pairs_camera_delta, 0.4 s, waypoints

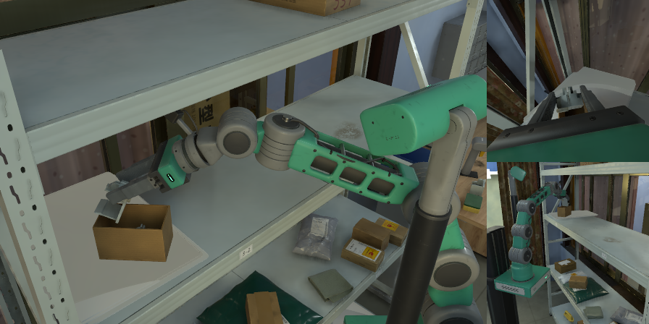R -240 47 893, -88 38 28, 4 -53 84, 57. Camera 1981, 0 -85 -53

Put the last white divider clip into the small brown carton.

position x=-5 y=+27 z=+17 rotation rx=-0.5 ry=+5.0 rz=-8.0 grip=-10
